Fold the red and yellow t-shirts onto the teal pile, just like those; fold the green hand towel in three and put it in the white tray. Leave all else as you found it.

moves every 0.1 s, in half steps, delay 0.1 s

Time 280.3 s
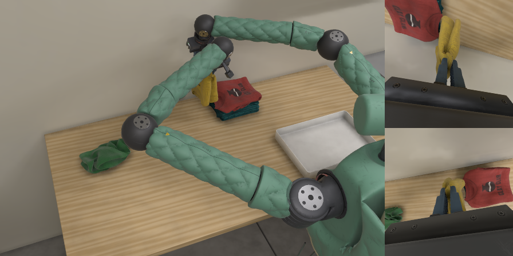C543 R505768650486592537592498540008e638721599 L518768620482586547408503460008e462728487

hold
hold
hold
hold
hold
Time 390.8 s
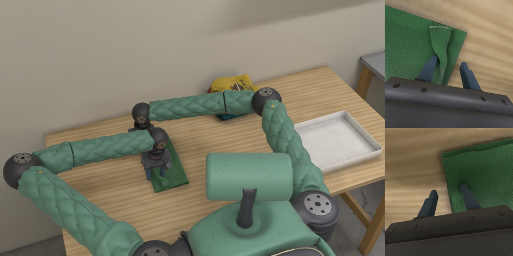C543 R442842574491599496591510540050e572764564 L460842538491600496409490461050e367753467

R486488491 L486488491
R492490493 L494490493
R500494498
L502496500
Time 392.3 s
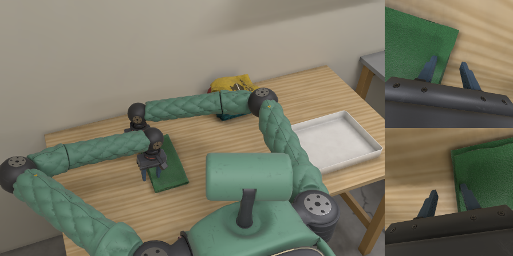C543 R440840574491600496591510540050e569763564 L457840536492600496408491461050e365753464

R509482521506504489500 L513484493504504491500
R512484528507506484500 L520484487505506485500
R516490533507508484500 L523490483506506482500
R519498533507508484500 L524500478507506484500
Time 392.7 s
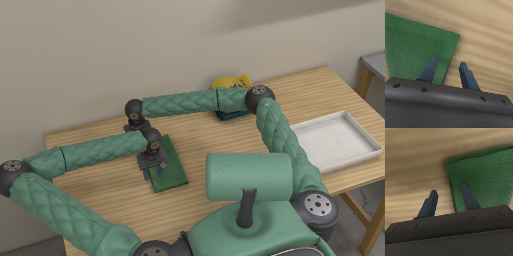C543 R442838580503600501594497535050e565760563 L460838534503600501407503464047e362754460

R521506530507508484500e466496493 L524508478507506484500
R517512523507506484500 L522514479507506484500
R510518510 L512520487e494522491
R504524501 L507524492e503516505
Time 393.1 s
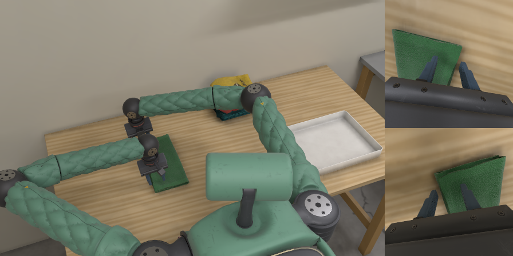C543 R445841584511599504594488532050e562758562 L463841531511599504406512468047e359759456

R504518501 L504518499
R504512499 L504512499
L502504500
R502500498
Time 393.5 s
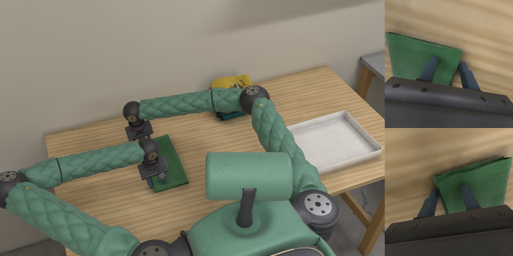C543 R445844584511599504594488532050e561760562 L463844531511599504406512468047e359760456

hold
R502498500500500500497
hold
R504500499 L504500499
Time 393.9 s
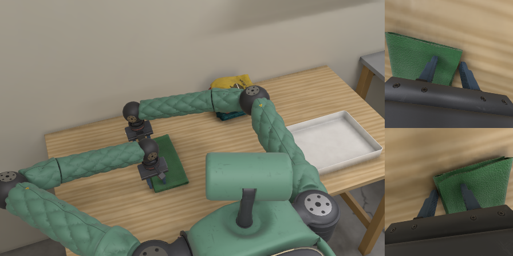C543 R445844584512599504594488532047e561760562 L463844531511599504406512468047e359760456

R503502497 L504502499
R503504497 L504504499
R502504500
L502502498
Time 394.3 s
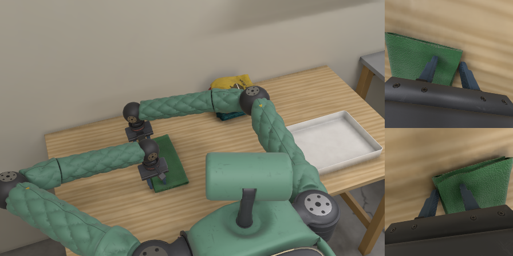C543 R445845584511599504594488532047e561760562 L464845531511599504406512468047e359760456

R504502499
L504502499
R502504500 L504502499
hold
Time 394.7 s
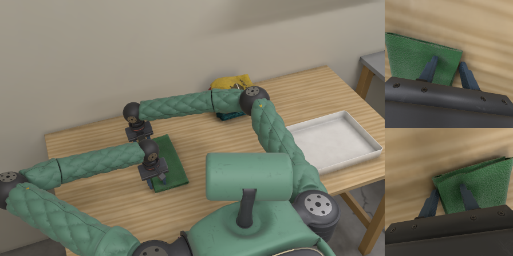C543 R445845584511599504594488532047e561761562 L464845531511599504406512468047e359761456

hold
R504502499500500500490 L502502500500500500490
R504502499500500500490 L504504499500500500490
R506504499500500500490 L506502499500500500490
R506504501500500500490 L506502501498500502490
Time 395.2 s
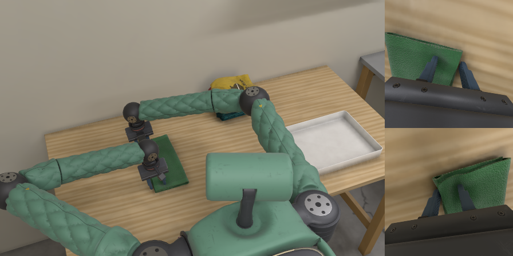C543 R445845585512599504594487532035e561761562 L464845531512599504406513468038e359761456

R506504501500500502490 L506504501498500502490
R506502501500500502490 L506504501500500500490
R506504501500500500490 L504504499500500500490
R506504499500500500490 L504504499498500502490
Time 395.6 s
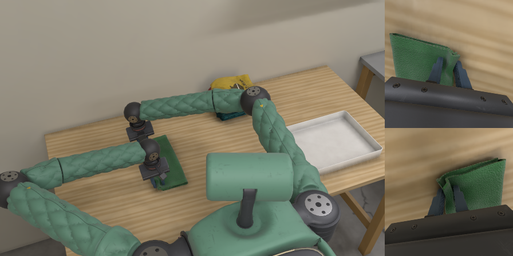C543 R446845585512599504594487532019e562760562 L465845531512599504406513468020e359761457

R506504499500500500491 L506504499498500502490
R508504500500500502492 L506504499500500502491
R508504500500500500493 L506504499500500500493
R509504502500500500494 L506504499498500500493
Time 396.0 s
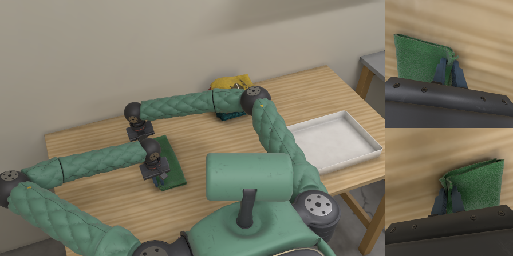C543 R447845585512599504594488532012e563760563 L465845531511599505406512468013e360761458

R507504503500500500494 L506504499498500500493
R509502502500500500494 L508504498
L508504500
R506504501
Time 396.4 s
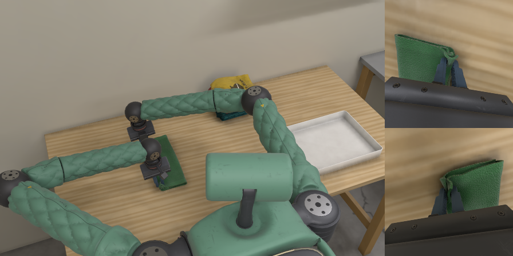C543 R448845585512599504594487532009e563760563 L466845531511599504406512468012e361761459

R504504499500500502495
R504504499500500502495
hold
hold
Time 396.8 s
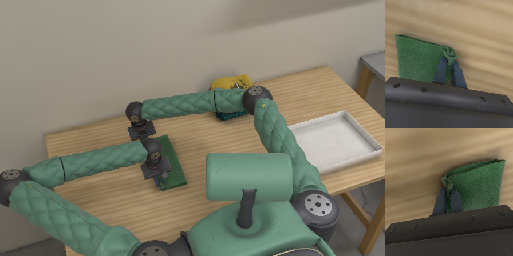C543 R448845585511599504594488532009e564761563 L466845532511599504406512468012e361761459

hold
R506492501502500498500 L503492497502500500500
R508478500501500496500 L506480499502500498500
R509464502501500496500 L508466500501500496500
R513452501501502496500 L510454500501500496500
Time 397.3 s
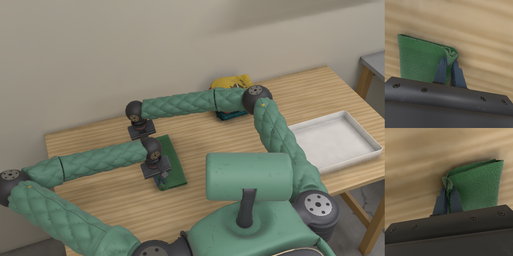C543 R449843586513599504594486532008e564758563 L467843532513599504406513468012e360760458

R517444502 L515446503
R522440505e508478500 L522444505
R531444510e516474500 L530444508
R535446511500500502500 L535446511498500502500e521474532
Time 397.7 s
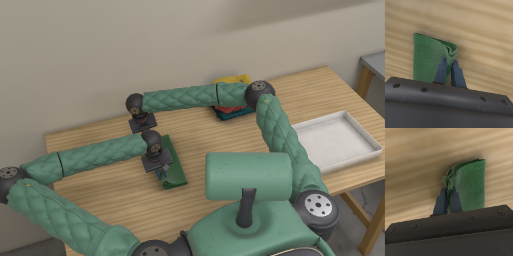C543 R453830587515599505594485531008e569751563 L471830533514599505406515468011e361755460

R539450510498500502500 L539450512e527472537
R541448511499500504500 L541450511499502504500e529474541
R547452510497502507500 L543454509497504507500
R552454511498506509500 L541456509498506509500
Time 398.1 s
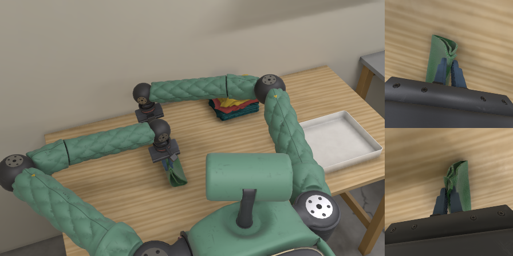C543 R460821589512599504594487531008e579746564 L478821535512599504406512469011e368748468

R551458509498508509500 L538458506498506509500
R550460505497510507500 L531460499498510509500
R547464500497514507500 L521466493497514507500
R548468496499518506500 L514468489499518504500
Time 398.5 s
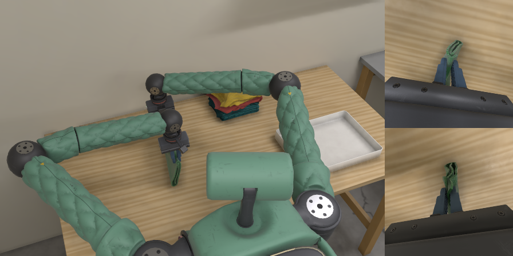C543 R471813591506600502597493525008e593744564 L485813536505600502403506475011e374742474

R552472493499524506500e549496498 L507470484499522506500
R553472488499528504500e550494495 L504472481499526506500e507486505
R556474486499530504500e550498495 L502476479499530506500e502490502
R555476482499530504500e552500495 L497476478499530504500e500494498
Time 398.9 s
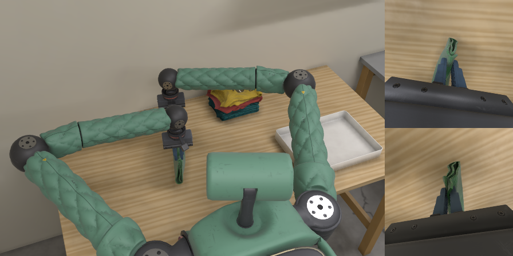C543 R482807590502600501600498508007e606742563 L486808533502600501400502491012e375738475

R555480480499530504500e550500493 L496480480498530502500e497498497
R550484477500528502500 L496484480498530502500
R550486475500528500500 L496486480500528502500
R547486473500528498500 L496486482500526500500
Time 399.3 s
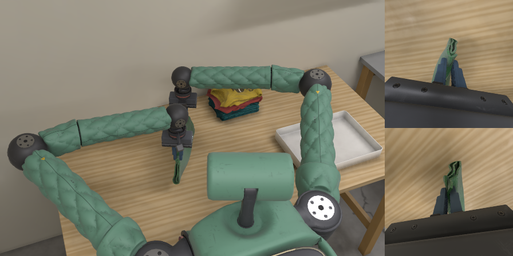C543 R494804585500600501599500484007e619740560 L485804529499600500401499516012e374736473

R547486471500526498500 L496488482500524500500
R547488469500526500500 L496488482500526500500
R546488467500526500500e541498489 L498488482500526500500
R546488465498526500500e536494488 L499490484500526500500
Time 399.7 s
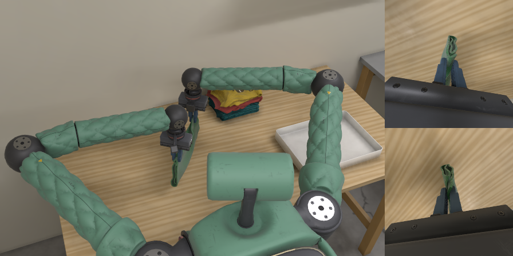C543 R503802580500600501594500467007e629739557 L485802526500600500405500532012e372736471

R545488463498526500500 L499492484500526500500
R545490462500526498500 L499492484500526500500
R542492460500526498500 L499490484500526500500
R540492457500528500500 L499492484500526500500
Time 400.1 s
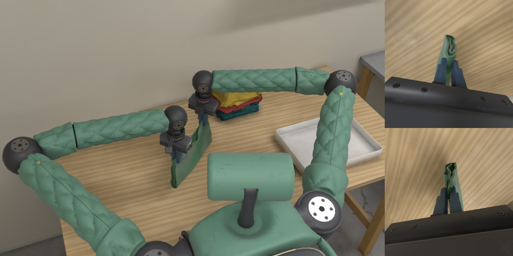C543 R513800572500600500587500450007e639737554 L485800523500600500413499550012e371737470

R540492457500526500500 L499492484500526500500e497504497
R539492453500526500500e531496485 L499492484500526500500e497502497
R537492453500526500500 L499492486500526500500
R536492451500526498500 L499494486500526500500
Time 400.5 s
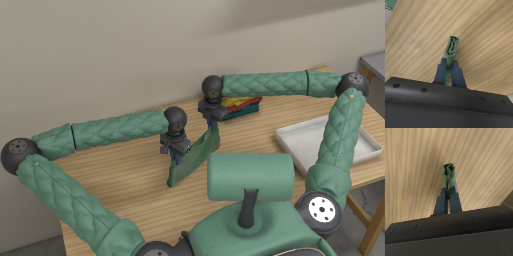C543 R521799563500600501575501434007e648736549 L484799520500600500424499565012e370736468

R536494447498526498500 L499496486500526500500
R534494448498526500500 L499496486500526500500
R533494446500526500500e530500485 L501494485500526500500
R533494444500528500500e525494484 L503494485500526500500
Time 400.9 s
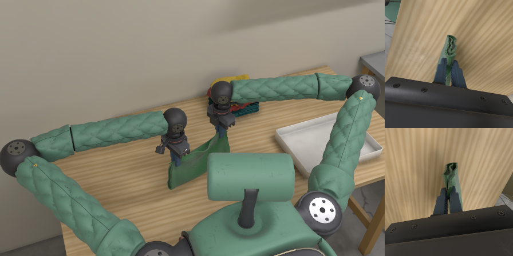C543 R529798552500600500561500421007e656736545 L484799518500600500439499579011e369737468

R530494442500528500500 L505494485500526500500
R528494443500526498500 L505496487500526500500
R525494447500522498500 L506496489500524500500
R522496452498520500500 L504498489500520500500
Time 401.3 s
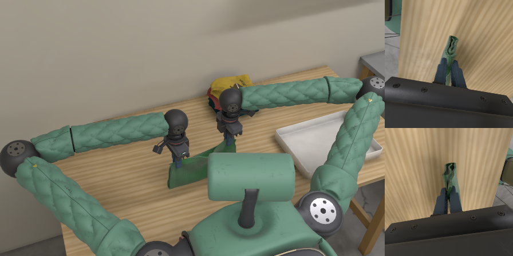C543 R536798541500600501545501411007e662736542 L486798515500600500455499589011e370738468

R517498464498516500500 L504498489500514500500
R510498473500512500500 L502496491500510500500
R505496485 L501496496500506500500
hold
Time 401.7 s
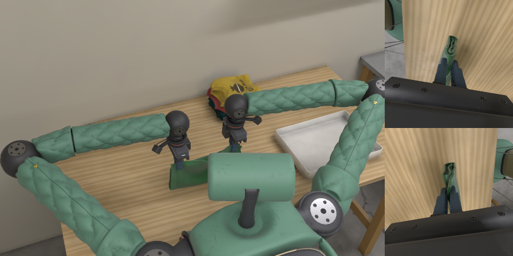C543 R539798534500600500535500406007e665736540 L486798514500600500464500593011e370739468

hold
hold
hold
hold
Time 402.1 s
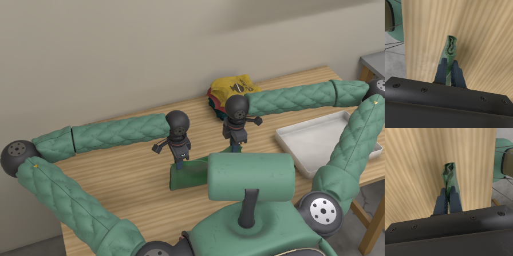C543 R539798534500600500535500406007e665736540 L487798514500600500464500593011e370739469

R497498497 L497496497
R495498497 L497496495
hold
R497496497
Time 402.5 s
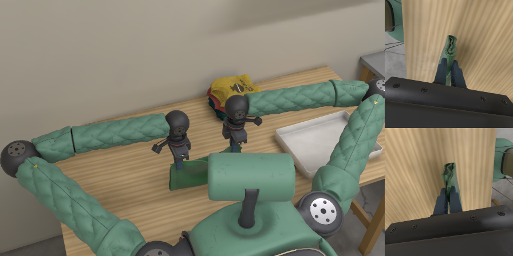C543 R539798534500600500535500406007e664736540 L486798514500600500464500593011e370739468

L500498498
hold
hold
hold
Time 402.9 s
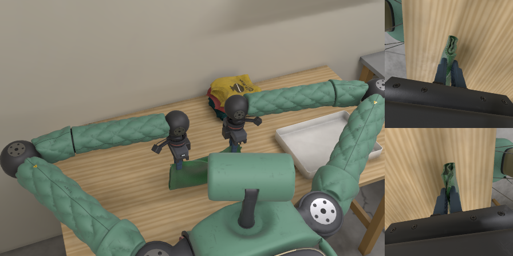C543 R539798534500600500535500406007e664736540 L486798514500600500464500593011e370739468

hold
hold
hold
hold
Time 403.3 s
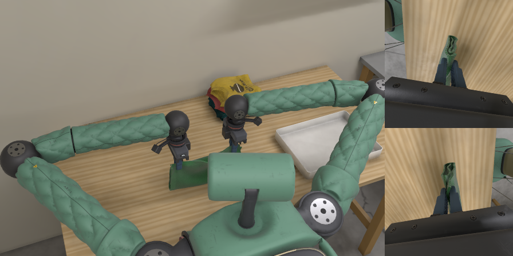C543 R539798534500600500535500406007e664736540 L486798514500600500464500593011e370739468

hold
hold
hold
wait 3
B500496500
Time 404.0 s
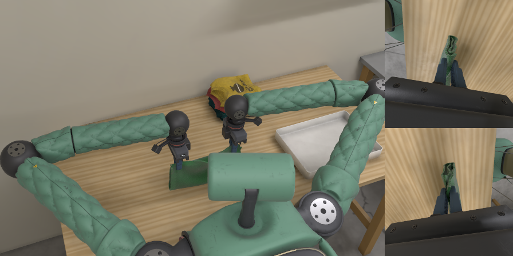C543 R539798534500600500535500406007e664736540 L486798514500600500464500593011e370739468

B499491500
R502498498500502500500 B499485500
B498480500
B498474500
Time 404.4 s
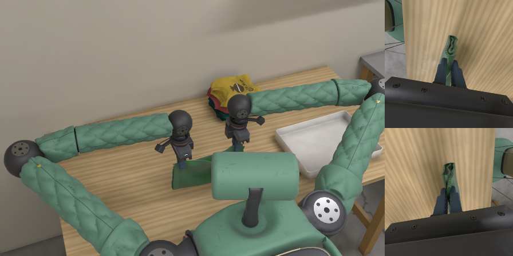C543 R544798535500600500535500406007e670736542 L491798515500600500464500593011e375739470

B497469500
B497465500
B496460500
B496455500
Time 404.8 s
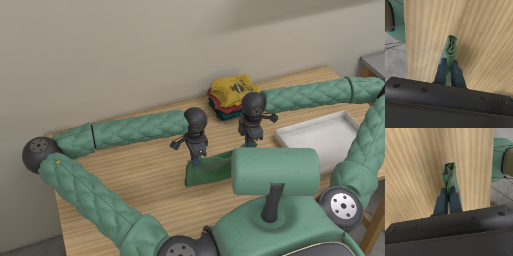C543 R558798539500600500535500406007e684736546 L506798519500600500464500593011e390739474

B496451500
B496447499
B495444499
B495443500
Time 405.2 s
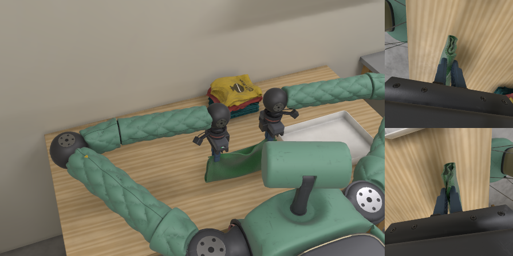C543 R580798545500600500535500406007e705736551 L528798525500600500464500593011e411739480

B495439500
B494437500
B494437500
R502496498 B494437499
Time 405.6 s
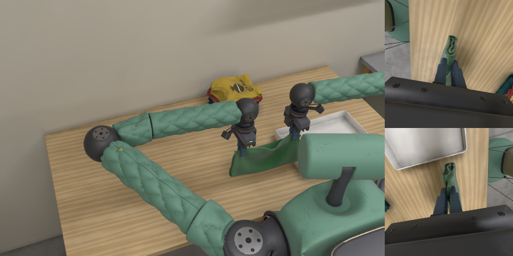C543 R605798552500600500535500406007e731736558 L553798532500600500464500593011e436739486

B495436499
B495438500
B495438500
B494439499
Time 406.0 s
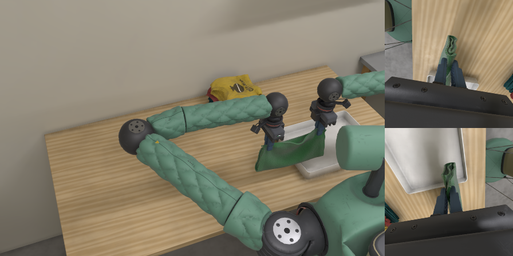C543 R632798559500600500535500406007e757736565 L579798539500600500464500593011e462739494

B495442499
B495444500
B495447500
B495450500
